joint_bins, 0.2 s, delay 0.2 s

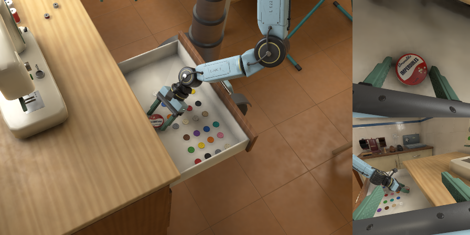R joints 1 26 -24 107 -77 45 -86, 379 -40 289, 29 96 -7, 95 -28 13, 110. L joints 8 42 -54 83 -24 -39 -89, 420 330 19, 72 13 -68, 18 -98 0, 72. Torso joints 356. Camera 704 915 1177, -26 -42 -87, -88 48 4

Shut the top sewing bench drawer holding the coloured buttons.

128 128 128 128 128 128 128 255 121 144 127 162 135 111 122 167 128
